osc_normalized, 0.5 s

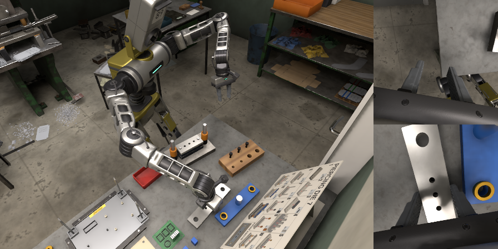R 572 -376 16, 5 20 -98, 97 -25 0, 51. L 423 117 143, 21 -14 -97, -57 -82 -1, 43. Base. Camera 721 -782 935, -35 59 -73, 88 47 -3

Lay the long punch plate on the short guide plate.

[-0.021, 0.026, 0.147, 0.000, 0.000, 0.000, 0.28, 0.000, 0.000, 0.000, 0.000, 0.000, 0.000, 0.22, 0.000, 0.000, 0.000]
